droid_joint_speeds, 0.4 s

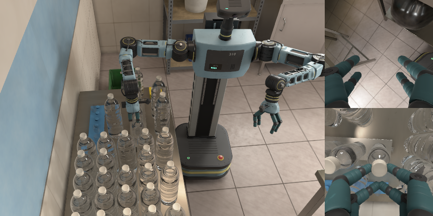R joints 68 98 -69 108 93 -88 2, 367 -480 228, 0 1 -100, 99 15 0, 21, tips 19 -18 129, 19 20 130, -19 5 126, -19 -4 125. L joints 104 55 -95 121 79 -78 109, 484 162 294, 41 -7 -91, -70 -66 -27, 71, tips 19 43 131, 19 -44 131, -19 -44 131, -19 44 131. Torso joints 682. Base. Camera 1386 -366 1371, -69 2 -72, 2 100 1

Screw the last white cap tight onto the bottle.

[0.04, 0.13, -0.11, 0.13, 0.01, 0.08, 1.88, 0.94, 0.000, 0.000, 0.000, 0.000, 0.000, 0.000, 0.000, 0.000, 0.000, 0.000, 0.000, 0.000, 0.00, -0.01, 0.00, 0.00, 0.00, 0.00, 0.01, 0.37, 0.000, 0.000, 0.000, 0.000, 0.000, 0.000, 0.000, 0.000, 0.000, 0.000, 0.000, 0.000, 0.000, 0.000, 0.000, 0.000]
